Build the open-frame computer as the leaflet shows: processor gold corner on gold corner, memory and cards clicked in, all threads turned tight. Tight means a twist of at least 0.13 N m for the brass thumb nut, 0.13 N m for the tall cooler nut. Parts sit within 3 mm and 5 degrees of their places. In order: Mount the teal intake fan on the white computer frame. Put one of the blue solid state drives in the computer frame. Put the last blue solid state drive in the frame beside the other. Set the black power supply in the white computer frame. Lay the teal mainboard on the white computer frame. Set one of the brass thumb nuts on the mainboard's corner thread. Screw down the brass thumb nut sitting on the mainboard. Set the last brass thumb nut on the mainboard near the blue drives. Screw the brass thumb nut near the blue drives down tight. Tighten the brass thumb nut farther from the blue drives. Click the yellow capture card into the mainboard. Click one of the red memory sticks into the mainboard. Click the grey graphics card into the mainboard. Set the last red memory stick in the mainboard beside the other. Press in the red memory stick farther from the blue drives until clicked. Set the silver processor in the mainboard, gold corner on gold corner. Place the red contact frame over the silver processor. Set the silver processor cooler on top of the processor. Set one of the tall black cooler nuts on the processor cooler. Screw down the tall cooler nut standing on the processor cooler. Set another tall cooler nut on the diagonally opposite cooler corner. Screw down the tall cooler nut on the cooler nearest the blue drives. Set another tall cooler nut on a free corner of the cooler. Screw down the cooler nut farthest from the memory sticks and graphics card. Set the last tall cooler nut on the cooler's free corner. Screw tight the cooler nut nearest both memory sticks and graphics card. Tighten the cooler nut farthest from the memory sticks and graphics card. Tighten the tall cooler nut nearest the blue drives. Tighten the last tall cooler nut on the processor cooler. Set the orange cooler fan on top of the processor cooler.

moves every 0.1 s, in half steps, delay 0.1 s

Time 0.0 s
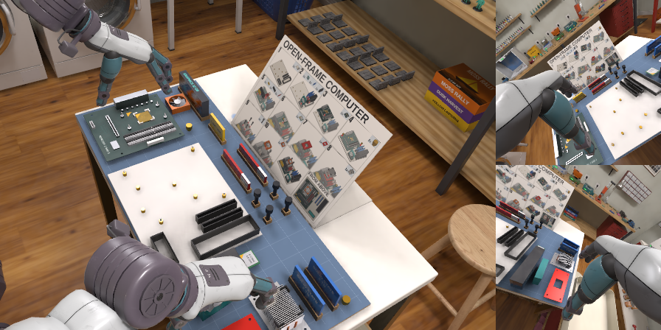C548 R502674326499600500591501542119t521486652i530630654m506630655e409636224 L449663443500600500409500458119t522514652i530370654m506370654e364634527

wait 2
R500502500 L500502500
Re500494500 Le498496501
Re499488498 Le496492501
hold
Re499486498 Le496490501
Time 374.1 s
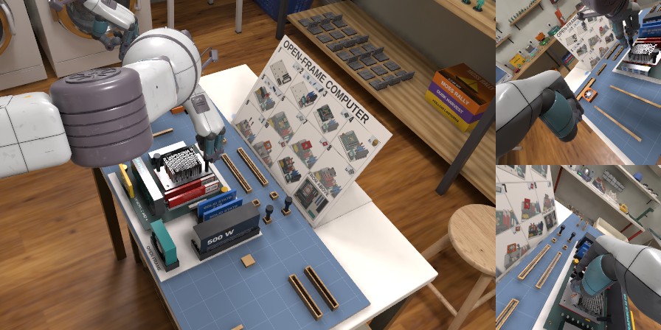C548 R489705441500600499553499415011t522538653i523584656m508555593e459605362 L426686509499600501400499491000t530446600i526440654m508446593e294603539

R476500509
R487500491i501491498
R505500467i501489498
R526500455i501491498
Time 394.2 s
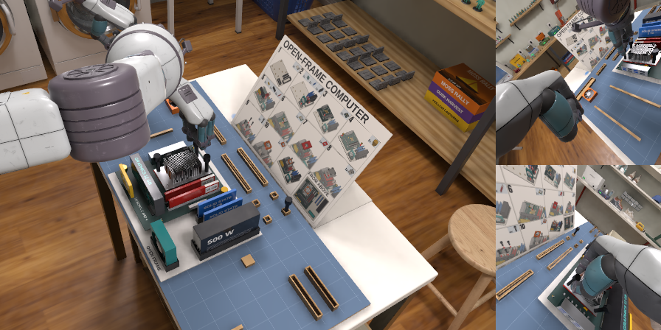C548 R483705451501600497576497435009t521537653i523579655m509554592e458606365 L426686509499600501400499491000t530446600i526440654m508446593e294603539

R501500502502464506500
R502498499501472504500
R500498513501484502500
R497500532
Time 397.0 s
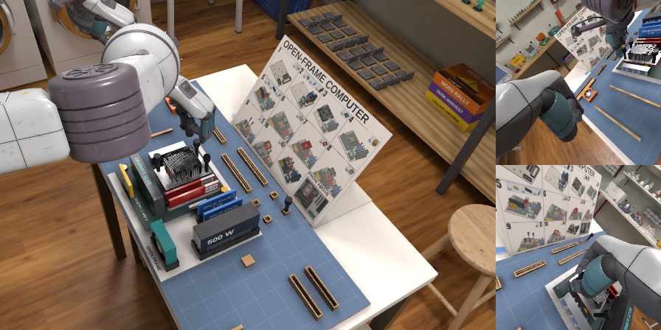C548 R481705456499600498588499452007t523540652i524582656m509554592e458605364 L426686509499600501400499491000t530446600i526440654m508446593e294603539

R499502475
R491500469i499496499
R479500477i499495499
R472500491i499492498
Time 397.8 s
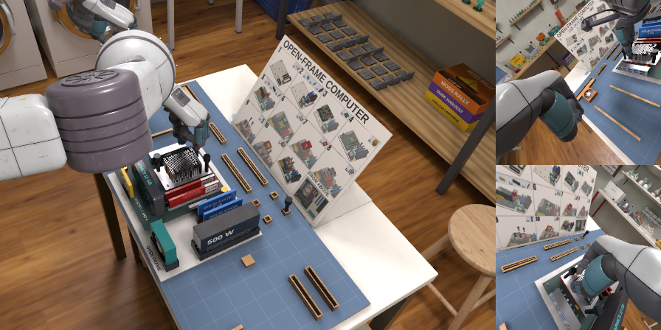C548 R480705447499600497588499452007t521537653i524575654m509554592e460602357 L425686509499600501400500490000t530446600i526440654m508446593e293603539

R536502496i499502501
R512500511i499505501
R502500522
R507500525t504504499
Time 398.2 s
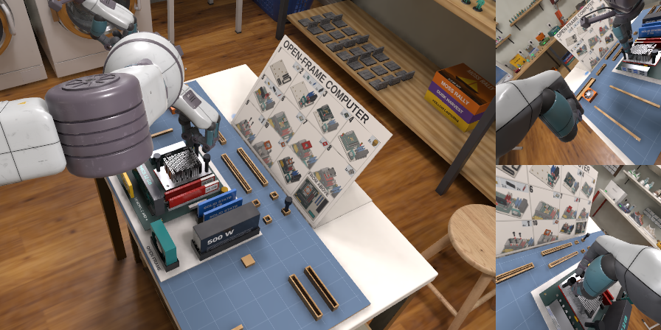C548 R484705448499600497588500452012t518534654i523578655m509554592e460603358 L426686509499600501400499491000t530446600i526440654m508446593e294603539

R518500520t505505499
R524500510t506507499
R514500511
R490500524t502510498
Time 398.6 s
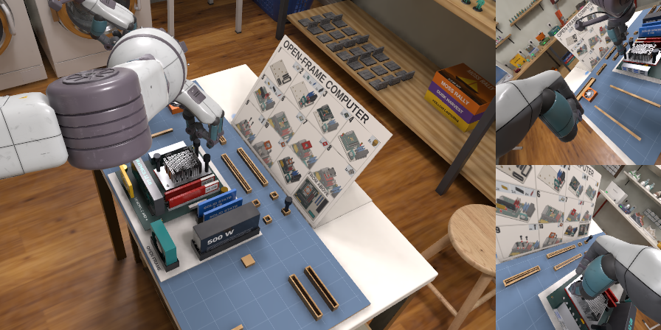C548 R487705452499600497588500452011t524535654i523579655m509554592e459604361 L426686509499600501400499490000t530446600i526440654m508446593e294603539

R466500527t500508498
R451498517t498501500
R465498500t497497501
R492500488
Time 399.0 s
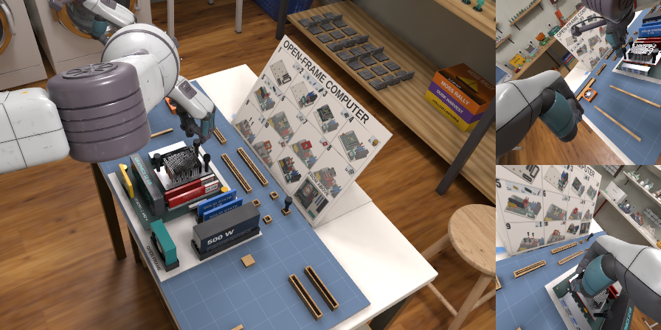C548 R480705455500600498588499452008t523540653i524583656m509554592e458604364 L426686509499600501400499490000t530446600i526440654m508446593e294603539

R499502475t499497500i500495499
R492500471i499495499
R479500477i499494499
R471500492i500492498
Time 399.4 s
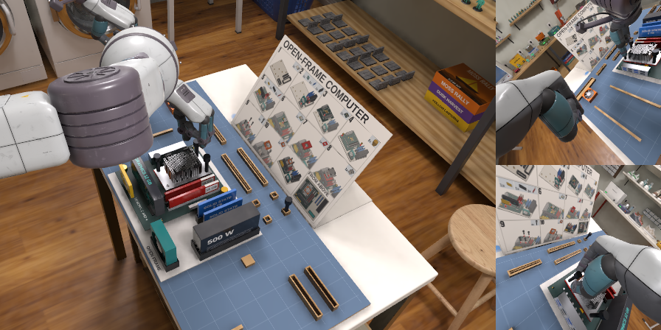C548 R480705450499600498588499452011t522537653i522584656m509554592e460604360 L426686508499600501400499491000t530446600i526440654m508446593e294603539

R483500492i501491498
R509500481i501490498
R533500476i501490498
R546500480
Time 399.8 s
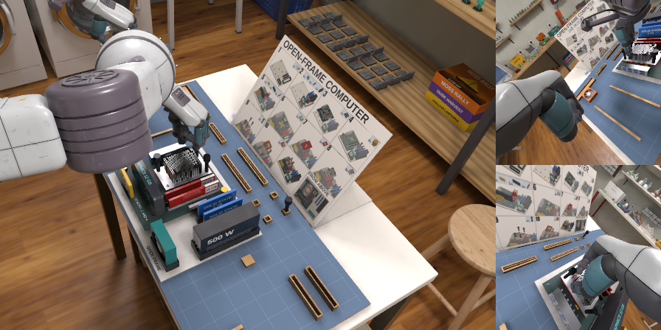C548 R480705447499600497588499452007t522537653i524575654m509554592e461603357 L425686509499600501400499490000t530446600i526440654m508446593e293603539

R536500496i500502500
R514500513i499505501
R502500522t502503500
R505500526t504504500
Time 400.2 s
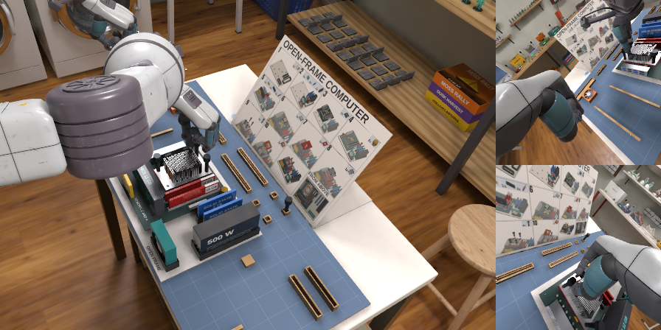C548 R484705447499600497588500452011t518534653i524577654m509554592e461604357 L426686508499600501400499490000t530446600i526440654m508446593e294603539

R516500520t505505500
R524500510t505507499
R514500513t504508499i500501500
R490500524t502510498
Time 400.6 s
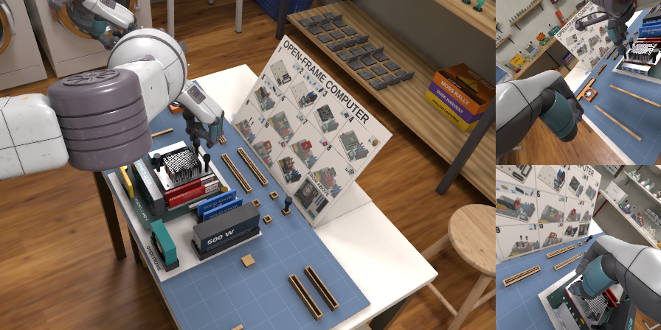C548 R487705452499600497588500452011t524535654i523578655m509554592e459605361 L426686509499600501400499490000t530446600i526440654m508446593e293603539

R480500525t500508499
Rt498500500
R497500503t498497500
Rt498496500
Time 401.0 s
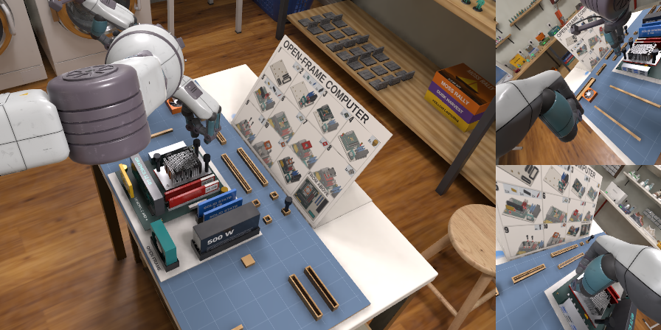C548 R485705455499600497588499452005t523541653i523579655m509554592e459605364 L426686509499600501400499491000t530446600i526440654m508446593e294603539

hold
R486500502
R465500502
R468500497
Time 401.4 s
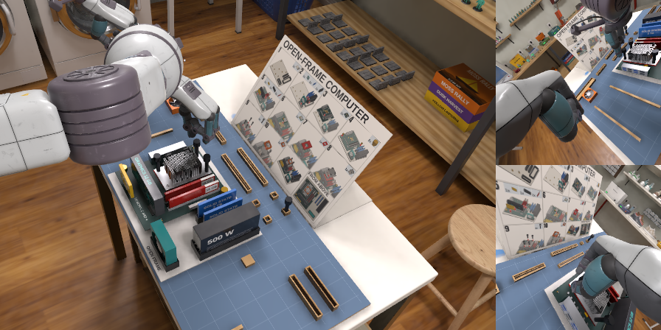C548 R481705455499600497588500452009t522538653i523579655m509554592e458605364 L426686509499600501400499490000t530446600i526440654m508446593e294603539

R492500488
R500502477i499496499e505492482
R492502471i499496499e506490477
R478500475i499495499e504496486
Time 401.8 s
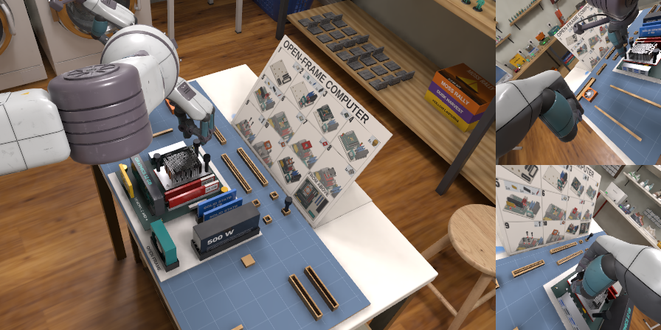C548 R481705453500600498588499452010t522538653i524583655m509554592e459604363 L426686509499600501400499490000t530446600i526440654m508446593e293603539

R471500492i500492499e501496496
R483500492i500491499
R508500479i501490499
R533500476i501490498
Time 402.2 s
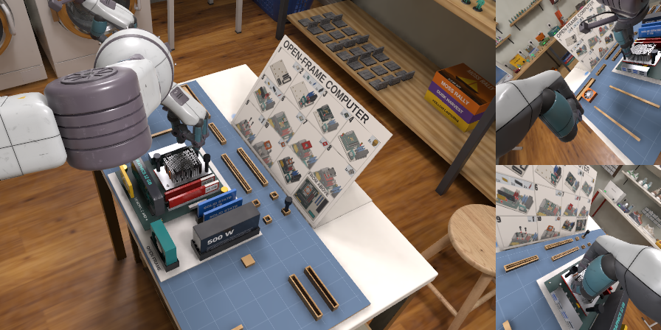C548 R478705448499600497588499452008t522537653i523578655m509554592e460603358 L425686509499600501400499490000t530446600i526440654m508446593e293603539

R547500482
R536500496i500502500
R514500511i499505501
R502500522t502504500
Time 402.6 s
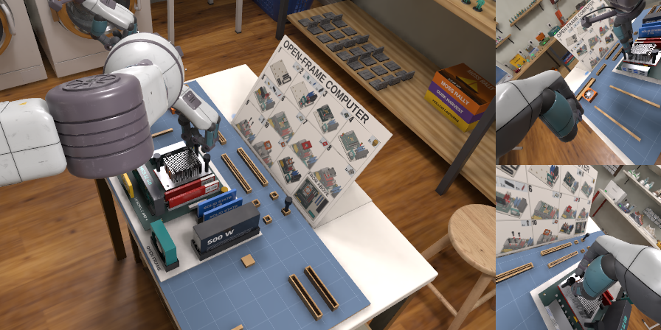C548 R485705447499600497588500452011t518534653i524576654m509554592e461603357 L426686508499600501400499490000t530446600i526440654m508446593e293603539

R507500525t505505500
R516500518
R524502510t506507499
R514500513t504508499
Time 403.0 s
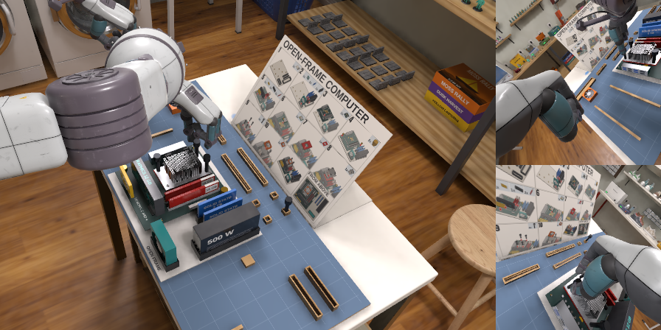C548 R487705451499600497588500452014t522532654i523578655m509554592e460604360 L425686509499600501400499490000t530446600i526440654m508446593e293603539

R490500524t502510498
R466500527t499507499
R451500517t498500500
R465498500t497497501
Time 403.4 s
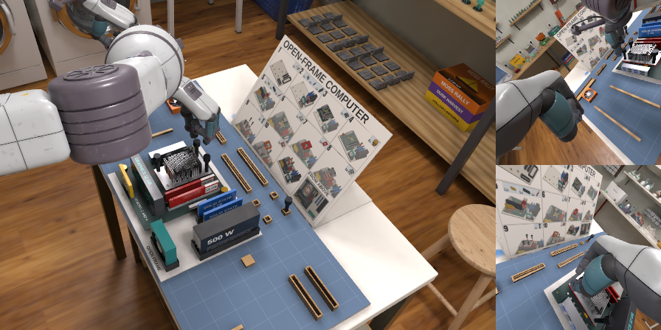C548 R481705455499600497588500452005t524541653i523579655m509554592e458605364 L426686509499600501400499491000t530446600i526440654m508446593e294603539

R492500488
R499502475t499497500
R491500469i499495499
R479500477
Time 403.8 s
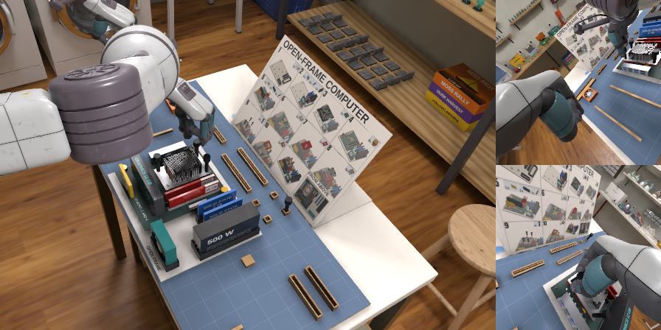C548 R481705453500600497588499452010t522538653i523583656m509554592e459604363 L426686509499600501400499490000t530446600i526440654m508446593e293603539

R471500494i500492498
R484500494i501492498
R506502479i501490497
R532500474i501490497
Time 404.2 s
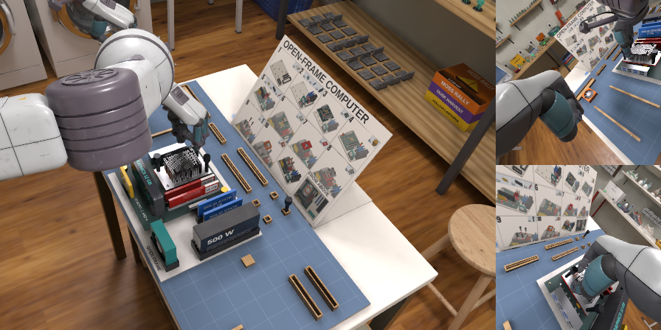C548 R478705448499600497588499452009t522537653i523579655m509554592e460603358 L426686509499600501400499491000t530446600i526440654m508446593e293603539

R546500480
R537500498i500502501
R512502513i499504502
R502502522t502504500i499504502
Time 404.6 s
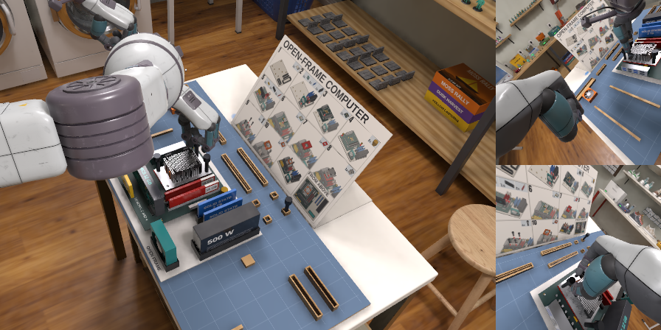C548 R485705447499600497588500452011t518533653i524575654m509554592e461603356 L426686509499600501400499490000t530446600i526440654m508446593e293603539

R507500525t504505500
R518500518t505506500i500501500
R523500508t505507499
R514500511t504508499
